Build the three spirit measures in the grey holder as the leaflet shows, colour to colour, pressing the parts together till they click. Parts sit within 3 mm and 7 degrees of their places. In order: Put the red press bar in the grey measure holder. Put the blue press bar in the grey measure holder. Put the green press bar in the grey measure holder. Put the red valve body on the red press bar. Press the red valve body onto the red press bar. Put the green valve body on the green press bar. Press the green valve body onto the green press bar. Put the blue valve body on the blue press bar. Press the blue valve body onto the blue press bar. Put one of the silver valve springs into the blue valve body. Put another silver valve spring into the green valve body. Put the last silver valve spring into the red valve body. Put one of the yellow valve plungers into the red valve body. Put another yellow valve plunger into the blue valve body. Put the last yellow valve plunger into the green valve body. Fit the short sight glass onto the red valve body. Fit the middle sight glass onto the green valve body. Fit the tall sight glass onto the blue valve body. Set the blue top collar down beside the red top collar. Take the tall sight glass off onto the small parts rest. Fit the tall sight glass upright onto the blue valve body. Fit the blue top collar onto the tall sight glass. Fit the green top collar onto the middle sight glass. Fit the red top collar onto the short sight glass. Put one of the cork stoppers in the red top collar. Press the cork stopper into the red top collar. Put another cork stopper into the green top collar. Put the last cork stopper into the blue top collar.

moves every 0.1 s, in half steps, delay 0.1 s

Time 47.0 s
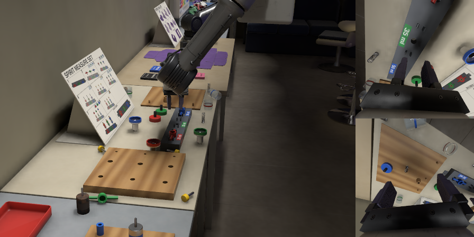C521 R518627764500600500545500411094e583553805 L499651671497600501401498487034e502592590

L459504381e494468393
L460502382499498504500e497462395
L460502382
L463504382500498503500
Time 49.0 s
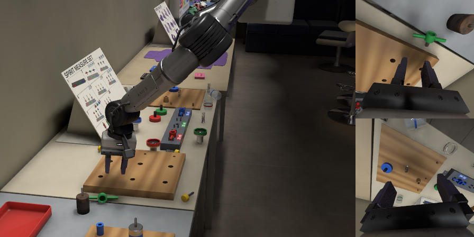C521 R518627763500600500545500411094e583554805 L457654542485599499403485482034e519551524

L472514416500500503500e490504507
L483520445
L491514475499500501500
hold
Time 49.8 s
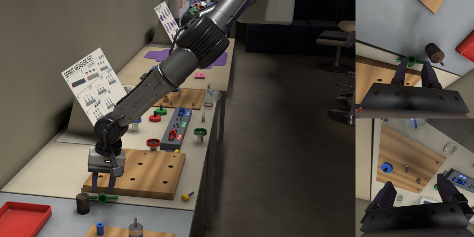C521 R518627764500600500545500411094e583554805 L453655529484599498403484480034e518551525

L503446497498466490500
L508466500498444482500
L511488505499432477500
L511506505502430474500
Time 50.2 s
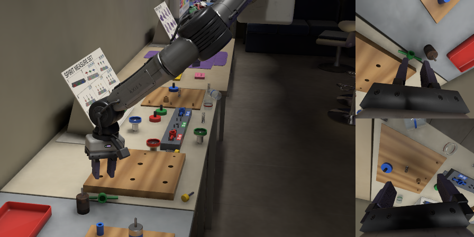C521 R518627764500600500545500411094e583554805 L454646529497600494416494447030e517548523

L510512504506432476500
L510512504508432477500
L511512505509434479500
L509512508514434480500e481518520
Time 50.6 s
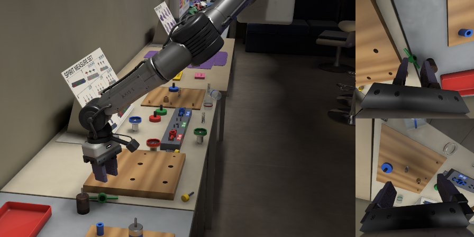C521 R518627763500600500545500411094e583554805 L456649530516599503454510412030e513553528

L509512508517434483500
L506512508517434485500
L506514508518436487500
L505516510521440490500
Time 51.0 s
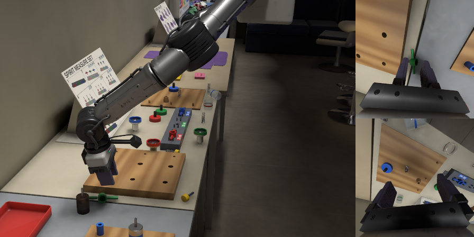C521 R518627763500600500545500411094e583554805 L458652532520595525503525403030e512557531

L503520506517450494500
L503524503511466497500
L501516501506482500500
L499506501
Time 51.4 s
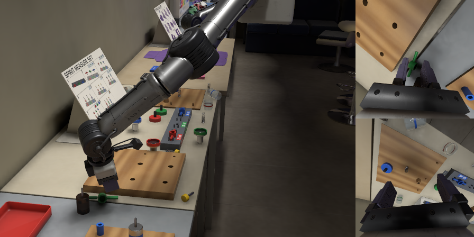C521 R518627764500600500545500411094e583554805 L458656533514591539530534411030e512562534

L499500499500500500500
L500500500
L501504501
L503518508
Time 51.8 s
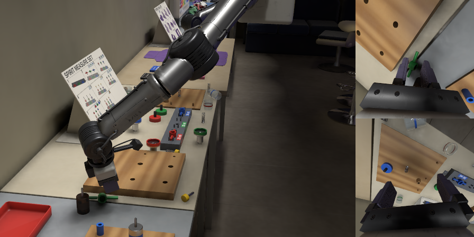C521 R518627763500600500545500411094e583554805 L458656533514591539530534411030e512563534

L503534517497498500500
L505540521
L506538517500498500500
L506532511
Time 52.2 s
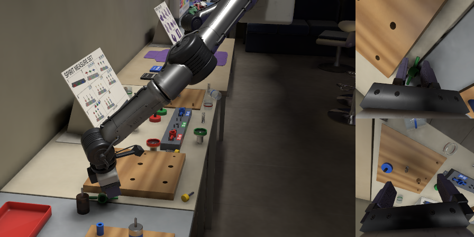C521 R518627764500600500545500411094e583554805 L459664537514591539531533411030e511568538

L505524510
L502512507
hold
hold
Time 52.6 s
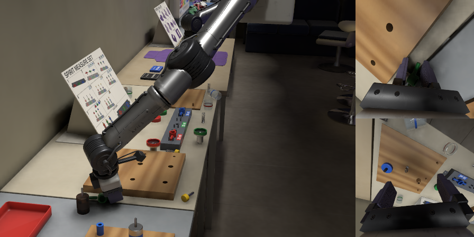C521 R518627764500600500545500411094e583554805 L460667538514591539532533411030e511570541

L500500500500500500469
L500500500
hold
hold
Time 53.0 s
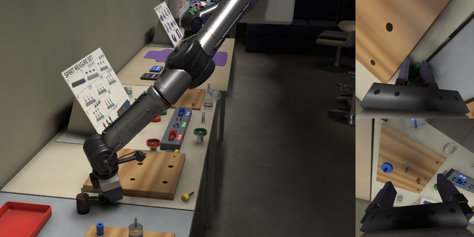C521 R518627763500600500545500411094e583554805 L460667538514591539532533411015e511570541

hold
hold
hold
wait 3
L500476503
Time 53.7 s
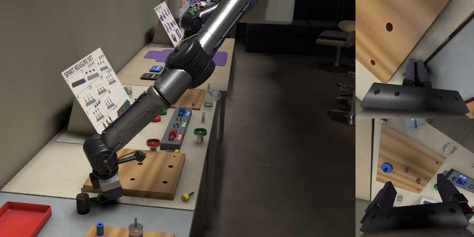C521 R518627764500600500545500411094e583554805 L460667538514591539532533411007e511570541

L502452513e518450449
L511440538
L520446574
L528468601501502499500
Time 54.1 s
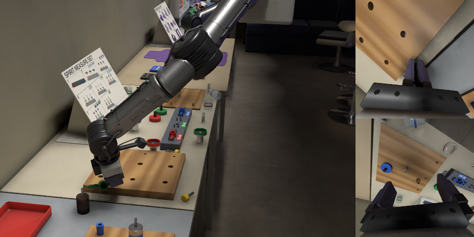C521 R518627763500600500545500411094e583554805 L462656547513592538531532411007e516559529

L528488610
L529496612503502500500
L529498612
L530502608e486506512
